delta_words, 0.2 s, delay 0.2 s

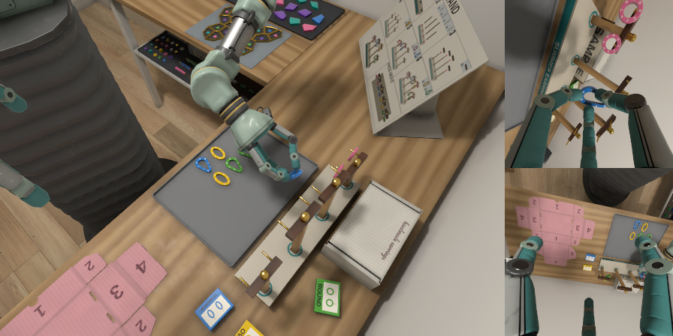R -290 254 167, 0 100 0, 87 0 50, 142, tips 0 -82 147, 71 41 147, -71 41 147. L 55 546 322, 65 49 -58, 76 -47 46, 23, tips 0 19 146, 17 -10 145, -17 -10 146. Base. Camera 690, -3 86 52, 100 3 0

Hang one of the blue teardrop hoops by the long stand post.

R right 0 tipaway 0 L right 9 up 14 near 28 tipnear 12 ccw 1 tipright 14 close 15t500496499i495502498m506504498 B500500500
